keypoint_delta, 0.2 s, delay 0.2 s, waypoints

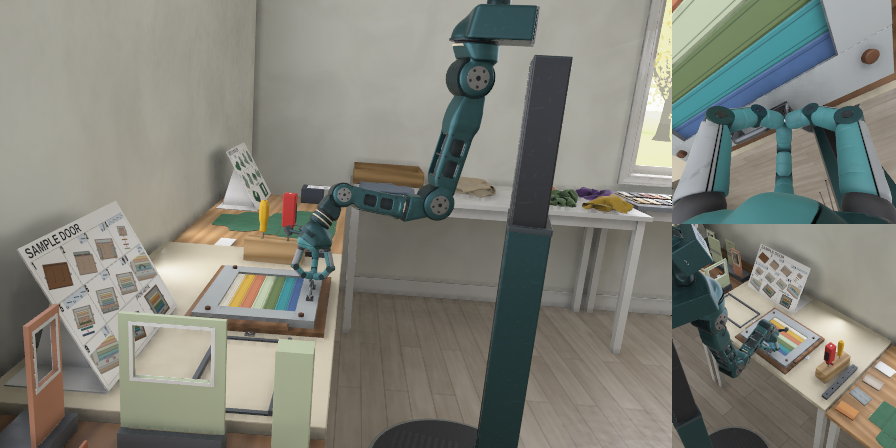R -29 525 1486, 0 100 0, 89 0 46, 4, tips 0 -10 135, 9 5 135, -9 5 136. Base. Camera 1379, 2 24 97, 100 -7 0

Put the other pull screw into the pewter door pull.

R495498505514501493506500488t500501500i499498499m502498499 B500500500
